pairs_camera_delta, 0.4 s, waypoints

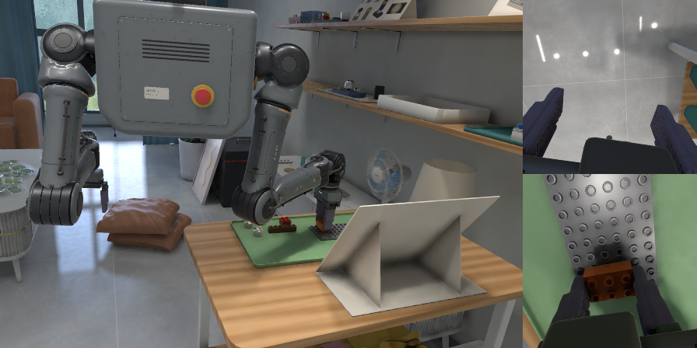R 208 160 1321, -7 95 32, 30 32 -90, 47. L -544 104 1240, -8 95 31, 99 4 12, 94. Base. Camera 591, 8 -95 -31

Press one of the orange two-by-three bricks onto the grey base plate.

R: position x=-1 y=+3 z=+2 rotation rx=-0.1 ry=-0.3 rz=-0.1 grip=-10 | L: position x=+0 y=+0 z=+0 | base forward=+0 left=+0 turn_left=+0.0
